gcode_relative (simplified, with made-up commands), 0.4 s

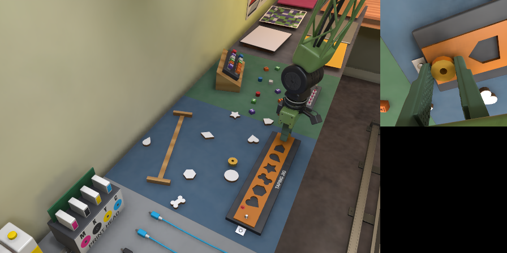R 551 -164 25, 0 0 -100, 8 100 0, 28. Base. Camera 449 649 753, 37 -65 -67, -87 -50 -1

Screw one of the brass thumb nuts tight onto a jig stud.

G91 G1 X0.0 Y-0.2 Z0.9 A0.0 B0.0 C-0.5 S38.1
